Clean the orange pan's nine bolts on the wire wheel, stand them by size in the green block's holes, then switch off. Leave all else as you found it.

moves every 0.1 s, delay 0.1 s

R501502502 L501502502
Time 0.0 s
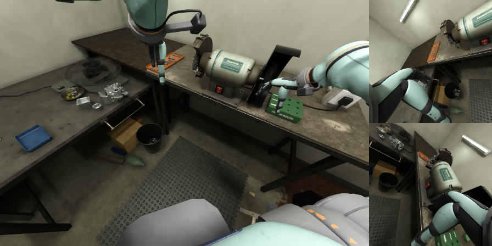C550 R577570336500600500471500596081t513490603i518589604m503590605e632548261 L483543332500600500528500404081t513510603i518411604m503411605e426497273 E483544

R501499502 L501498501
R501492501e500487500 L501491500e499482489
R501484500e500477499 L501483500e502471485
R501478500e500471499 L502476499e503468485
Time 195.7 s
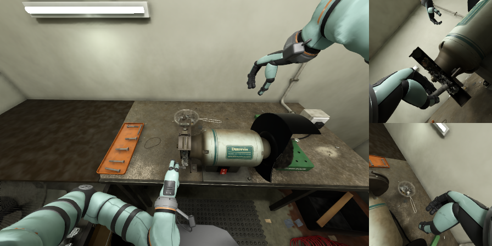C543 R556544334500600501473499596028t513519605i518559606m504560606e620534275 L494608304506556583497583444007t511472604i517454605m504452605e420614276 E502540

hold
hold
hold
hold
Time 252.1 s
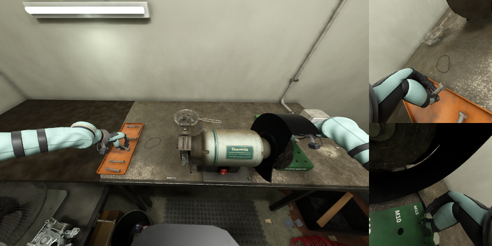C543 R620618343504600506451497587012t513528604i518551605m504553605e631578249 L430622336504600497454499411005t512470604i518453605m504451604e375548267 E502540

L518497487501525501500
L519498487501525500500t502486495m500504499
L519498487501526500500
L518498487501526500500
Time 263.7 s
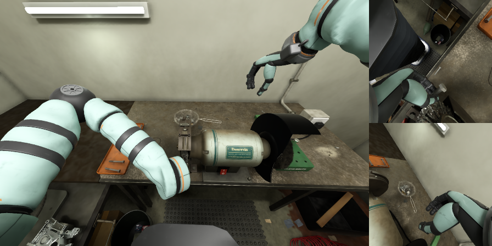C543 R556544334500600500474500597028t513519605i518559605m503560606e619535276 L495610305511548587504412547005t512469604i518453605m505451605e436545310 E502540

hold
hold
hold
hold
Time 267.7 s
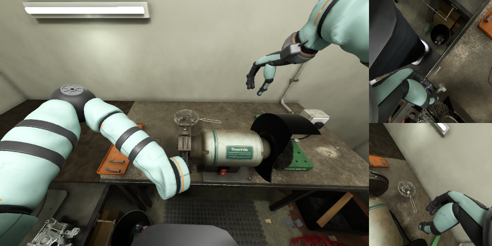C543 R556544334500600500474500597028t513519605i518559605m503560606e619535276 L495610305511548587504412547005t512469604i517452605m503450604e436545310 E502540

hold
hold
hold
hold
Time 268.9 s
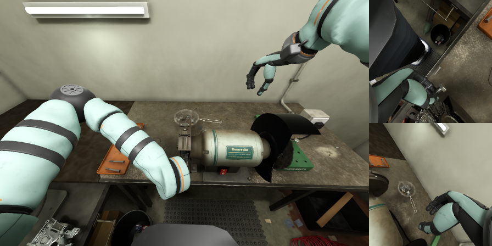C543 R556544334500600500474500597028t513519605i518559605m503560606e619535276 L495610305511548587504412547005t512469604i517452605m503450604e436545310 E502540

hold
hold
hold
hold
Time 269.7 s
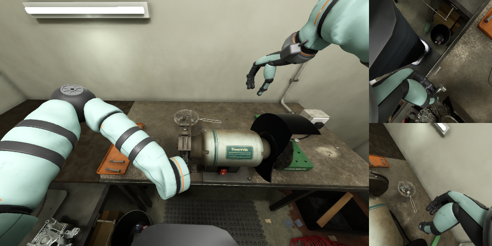C543 R556544334500600500474500597028t513519605i518559605m503560606e619535276 L495610305511548587504412547005t512469604i517452605m503450604e436545310 E502540

hold
hold
hold
hold
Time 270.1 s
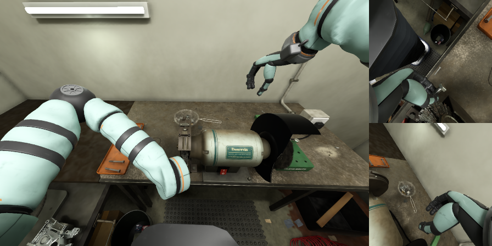C543 R556544334500600500474500597028t513519605i518559605m503560606e619535276 L495610305511548587504412547005t512469604i517452605m503450604e436545310 E502540

hold
hold
hold
hold
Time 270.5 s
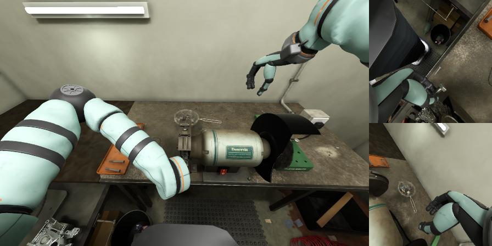C543 R556544334500600500474500597028t513519605i518559605m503560606e619535276 L495610305511548587504412547005t512469604i517452605m503450604e436545310 E502540

hold
hold
hold
hold
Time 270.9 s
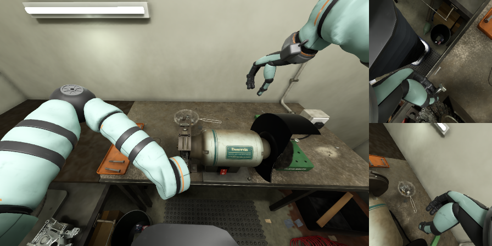C543 R556544334500600500474500597028t513519605i518559605m503560606e619535276 L495610305511548587504412547005t512469604i517452605m503450604e436545310 E502540

hold
hold
hold
hold
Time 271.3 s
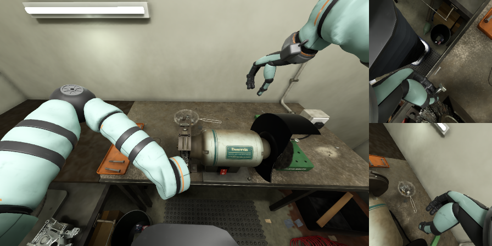C543 R556544334500600500474500597028t513519605i518559605m503560606e619535276 L495610305511548587504412547005t512469604i517452605m503450604e436545310 E502540

hold
hold
hold
hold
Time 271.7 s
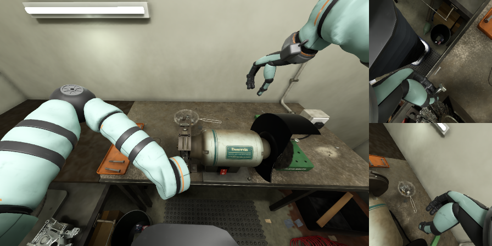C543 R556544334500600500474500597028t513519605i518559605m503560606e619535276 L495610305511548587504412547005t512469604i517452605m503450604e436545310 E502540

hold
hold
hold
hold
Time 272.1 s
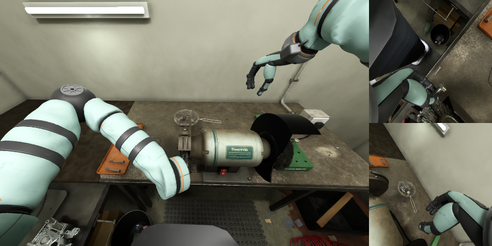C543 R556544334500600500474500597028t513519605i518559605m503560606e619535276 L495610305511548587504412547005t512469604i517452605m503450604e436545310 E502540

hold
hold
hold
hold
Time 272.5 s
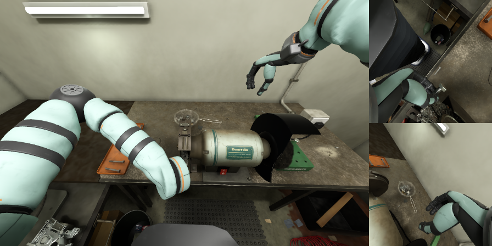C543 R556544334500600500474500597028t513519605i518559605m503560606e619535276 L495610305511548587504412547005t512469604i517452605m503450604e436545310 E502540

hold
hold
hold
hold
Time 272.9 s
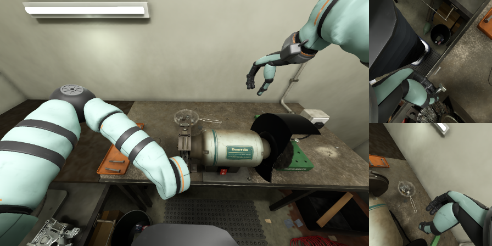C543 R556544334500600500474500597028t513519605i518559605m503560606e619535276 L495610305511548587504412547005t512469604i517452605m503450604e436545310 E502540

hold
hold
hold
hold
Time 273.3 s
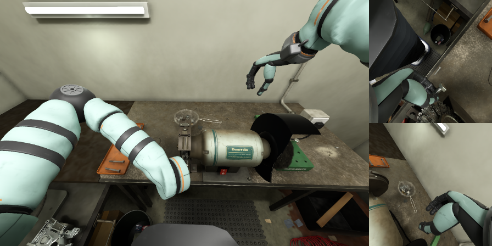C543 R556544334500600500474500597028t513519605i518559605m503560606e619535276 L495610305511548587504412547005t512469604i517452605m503450604e436545310 E502540

hold
hold
hold
hold
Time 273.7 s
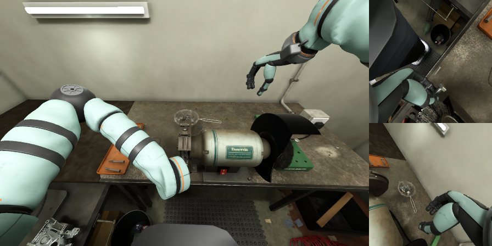C543 R556544334500600500474500597028t513519605i518559605m503560606e619535276 L495610305511548587504412547005t512469604i517452605m503450604e436545310 E502540

hold
hold
hold
hold
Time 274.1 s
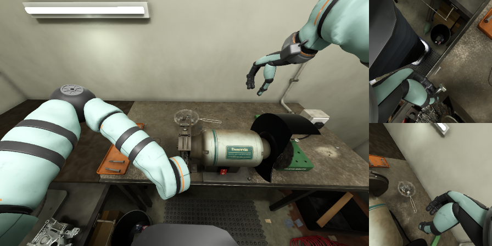C543 R556544334500600500474500597028t513519605i518559605m503560606e619535276 L495610305511548587504412547005t512469604i517452605m503450604e436545310 E502540

hold
Lt505487495i500508497m500507497
hold
hold
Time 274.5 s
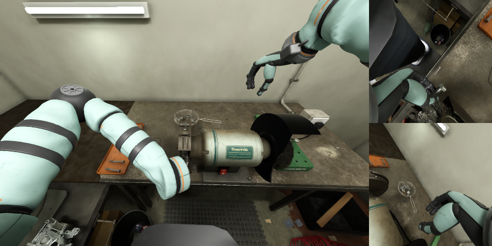C543 R556544334500600500474500597028t513519605i518559605m503560606e619535276 L495610305511548587504412547005t512469604i517452605m503450604e436545310 E502540

hold
hold
hold
hold
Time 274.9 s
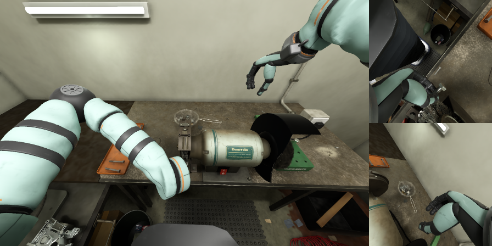C543 R556544334500600500474500597028t513519605i518559605m503560606e619535276 L495610305511548587504412547005t513469604i517452605m503450604e436545310 E502540

hold
hold
hold
hold
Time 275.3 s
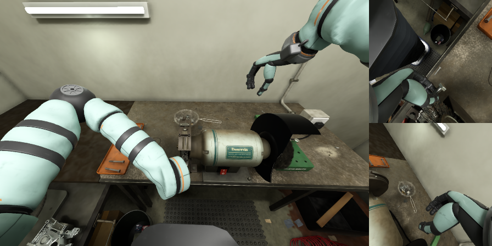C543 R556544334500600500474500597028t513519605i518559605m503560606e619535276 L495610305511548587504412547005t513469604i517452605m503450604e436545310 E502540

hold
hold
hold
hold
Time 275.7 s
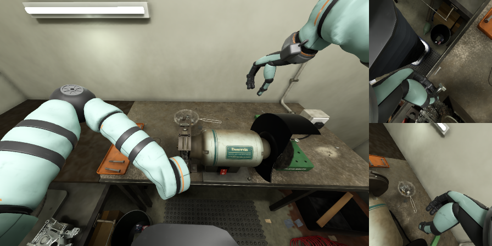C543 R556544334500600500474500597028t513519605i518559605m503560606e619535276 L495610305511548587504412547005t513469604i517452605m503450604e436545310 E502540

Lt503487496i500509497
hold
hold
hold
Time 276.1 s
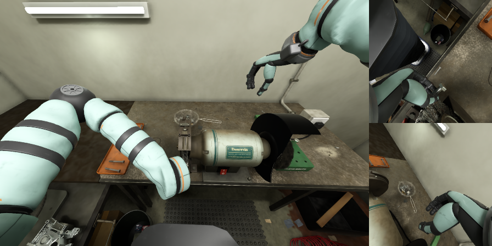C543 R556544334500600500474500597028t513519605i518559605m503560606e619535276 L495610305511548587504412547005t513469604i518452605m503450604e436545310 E502540

hold
hold
hold
hold
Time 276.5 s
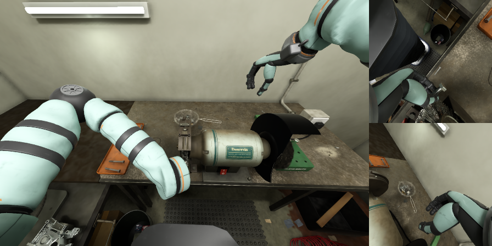C543 R556544334500600500474500597028t513519605i518559605m503560606e619535276 L495610305511548587504412547005t513469605i518452605m503450604e436545310 E502540

hold
hold
hold
hold
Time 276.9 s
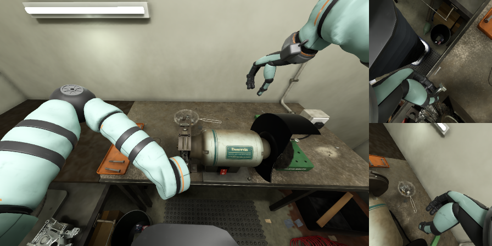C543 R556544334500600500474500597028t513519605i518559605m503560606e619535276 L495610305511548587504412547005t513469605i518452605m503450604e436545310 E502540

hold
hold
hold
hold
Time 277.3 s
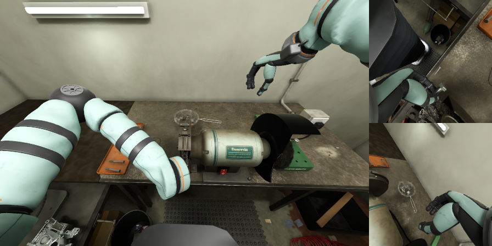C543 R556544334500600500474500597028t513519605i518559605m503560606e619535276 L495610305511548587504412547005t513469605i518452605m503450604e436545310 E502540

hold
hold
hold
hold
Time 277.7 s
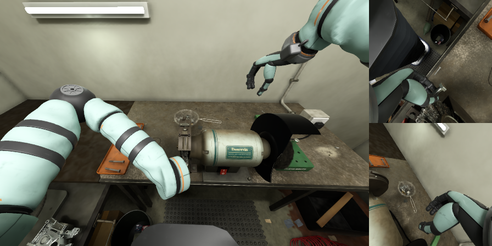C543 R556544334500600500474500597028t513519605i518559605m503560606e619535276 L495610305511548587504412547005t513469605i518452605m503450604e436545310 E502540

hold
hold
hold
hold
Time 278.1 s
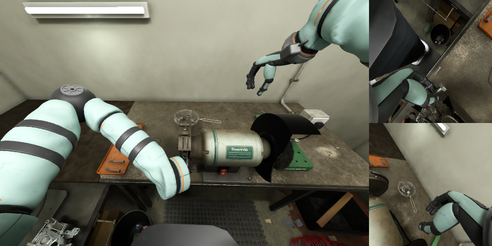C543 R556544334500600500474500597028t513519605i518559605m503560606e619535276 L495610305511548587504412547005t513469605i518452605m503450604e436545310 E502540

hold
hold
hold
hold
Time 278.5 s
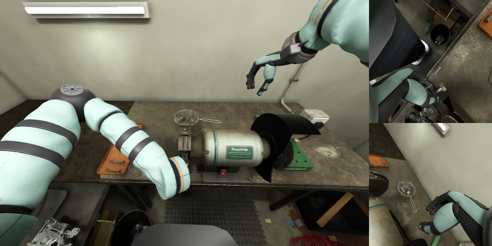C543 R556544334500600500474500597028t513519605i518559605m503560606e619535276 L495610305511548587504412547005t513469605i518452605m503450604e436545310 E502540

hold
hold
hold
hold
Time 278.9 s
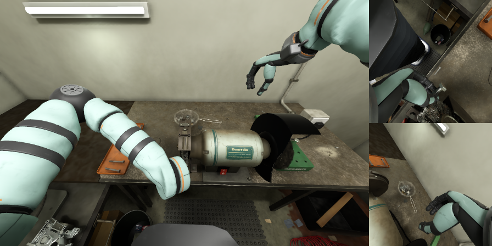C543 R556544334500600500474500597028t513519605i518559605m503560606e619535276 L495610305511548587504412547005t513469605i518452605m503450604e436545310 E502540

hold
hold
L500501499
hold
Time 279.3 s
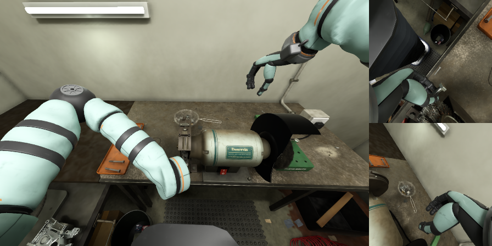C543 R556544334500600500474500597028t513519605i518559605m503560606e619535276 L495610305511548587504412547005t513469605i518452605m503450604e436545310 E502540

L500501499
L500502498
hold
L500502497
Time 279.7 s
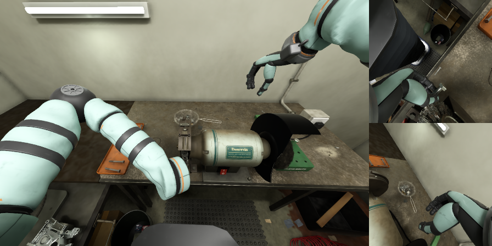C543 R556544334500600500474500597028t513519605i518559605m503560606e619535276 L495610304511547587504412547005t513469605i518452605m503451604e436545310 E502540

L499503496499500500500
L495503496497500501500
L490503496494500501500
L484503496491499500500t501486494i499510496m501504498
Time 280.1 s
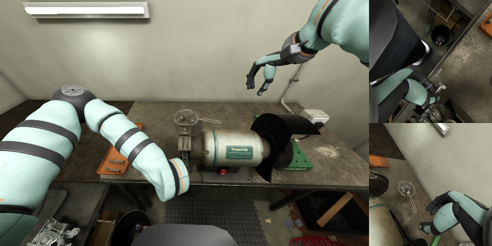C543 R556544334500600500474500597028t513519605i518559605m503560606e619535276 L494611303510549586504413549005t514469605i518452605m503453604e435545310 E502540

L479502498488496499500
L479501502486492497500
L482500505486488496500
L486500507488484494500
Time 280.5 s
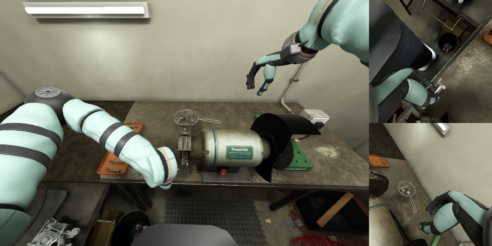C543 R556544334500600500474500597028t513519605i518559605m503560606e619535276 L485612303507564577499423564005t514470604i518452605m504452604e421546307 E502540

L489500508489481492500t500486495m500503498
L490500509489479491500
L490499510490479491500
L490500510490479492500
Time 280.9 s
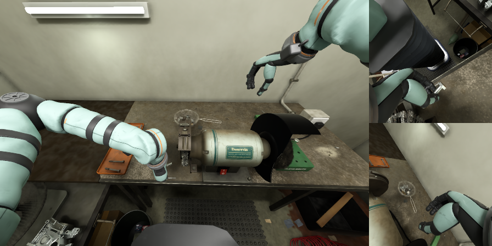C543 R556544334500600500474500597028t513519605i518559605m503560606e619535276 L480612306495577564472437573005t514470604i518452605m504452604e409546302 E502540

L490500509490479492500
L490500509490479491500
L490500509490479491500
L490500509489479491500
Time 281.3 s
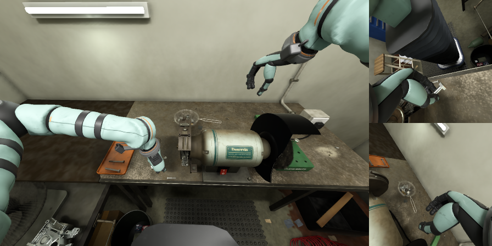C543 R556544334500600500474500597028t513519605i518559605m503560606e619535276 L475612310487587548442454567005t513470604i518452605m504452603e400547297 E502540

L490500510489479491500
L489501510490479491500
L489501509490479492500
L489501509490479492500
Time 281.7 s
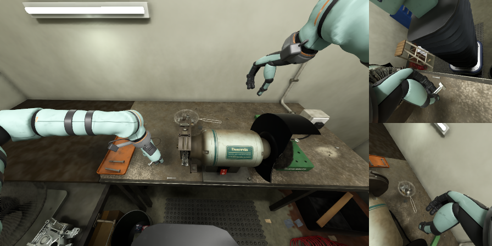C543 R556544334500600500474500597028t513519605i518559605m503560606e619535276 L470612314488595529417474550005t513470604i518452605m504452603e392549291 E502540

L490500509491480492500
L494500505494488495500
L498501501498496498500
hold
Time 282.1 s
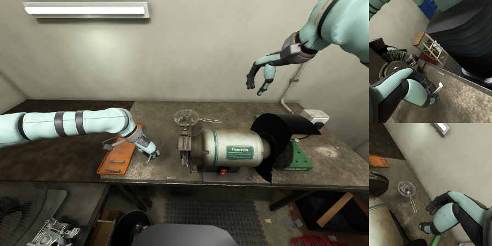C543 R556544334500600500474500597028t513519605i518559605m503560606e619535276 L466612317492599512405489528005t513470604i518452605m504452603e388550286 E502540

hold
hold
hold
R501501498
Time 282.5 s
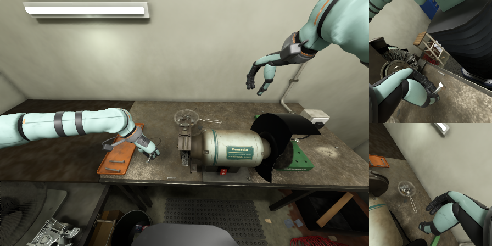C543 R556544334500600500474500597028t513519605i518559605m503560606e619535276 L466612318493599512404489528005t513470604i518452605m504452603e387550286 E502540

R502502498 L502501498
Lt500486495m500503499
hold
hold
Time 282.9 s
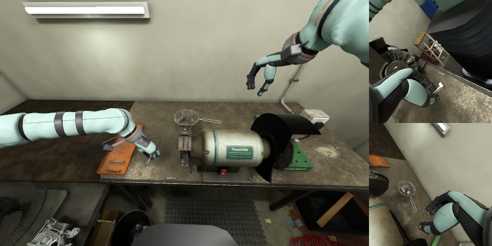C543 R556545334500600500474500597028t513519605i518559605m503560606e620535275 L467612317493599513405489528005t513470604i518452605m504452604e387550286 E502540

hold
hold
L496500503495491497500
L491498508490483493500
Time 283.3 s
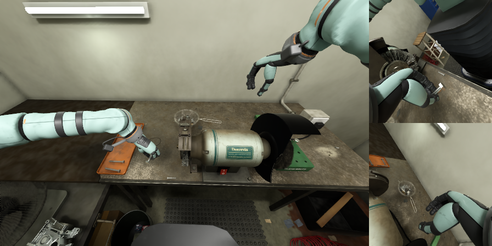C543 R556544334500600500474500597028t513519605i518559605m503560606e620535275 L467612317493599513405489528005t512469604i518452605m504451604e387550286 E502540

L491496509487482491500
R499501499 L494493508485483490500
R494501499500499500500e494498507 L496491507483485489500
R487501499 L498489507482487489500
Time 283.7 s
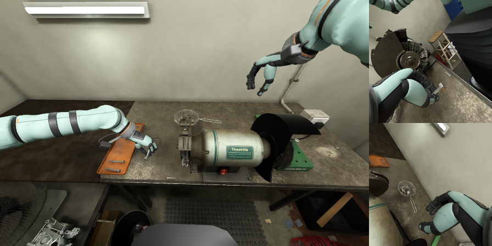C543 R556544334500600500474500597028t513519605i518559605m503560606e620535275 L464610320504600492400505503005t512469604i518452605m504451604e384552283 E502540

R473502499500498500500 L498488506481488489500
R461502498500496500500 L498487506481488489500e497509496
R451502498501496500500 L498488506481488488500e497514496
R444502498501495500500 L499489505481488488500e497518495
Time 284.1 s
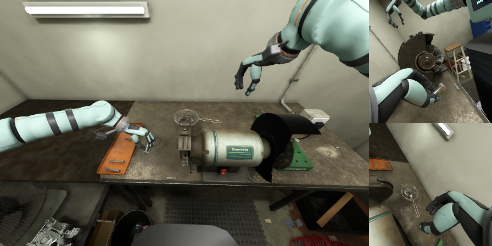C543 R545544334500600500470500595028t513519605i518559605m503560606e613534283 L463603323524591467404519480005t512469604i518452605m504451604e383555281 E502540

R442502498500495500500 L499488505482488489500e497527492
R443501499500495501500 L499488505482488489500e499534491
R443502498500495501500 L498489504481488489500e500535489
R443503498501495501500 L499489504481488488500t502486495e501532489
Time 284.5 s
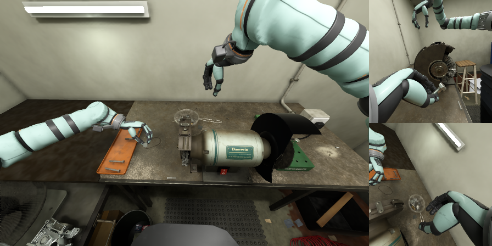C543 R519545334501600500464500593028t513519605i518559605m503560606e596530295 L463597325547573450414526457005t512469604i518452605m504451604e383568278 E502540

R444503498501495501500 L499489504481488488500e502528489
R447505498500496501500 L499489504481488489500e502524489
R453508497 L500489504481488489500e501519488
R460511496501499501500 L500489503481488488500e500515488
